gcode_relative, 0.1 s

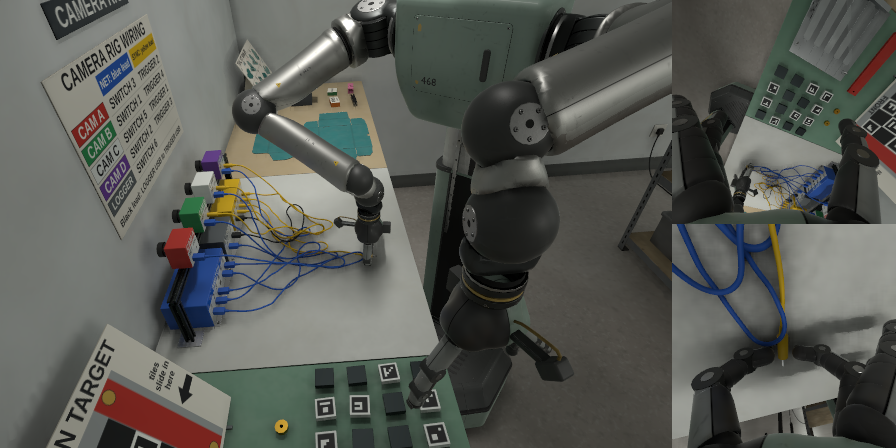R 233 -143 4, -6 -4 -100, -87 -48 7, 18, tips 0 -19 129, 23 103 129, 0 16 131, -23 101 130. L 622 279 336, 1 0 -100, 90 -43 1, 126, tips 0 76 145, 23 -101 131, 0 -74 146, -23 -103 129. Base. Camera 923 345 791, -59 -52 -62, -63 78 -5

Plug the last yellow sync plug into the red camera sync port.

T1 G91 G1 X0.0 Y-0.4 Z-0.6 A0.0 B0.0 C0.0 S12.6
T1 M100 (thumb) 0.0 2.4 0.1
T1 M100 (middle) 0.0 -2.6 -0.1
T2 G91 G1 X0.0 Y0.0 Z0.0 A0.0 B0.0 C0.0 S126.0
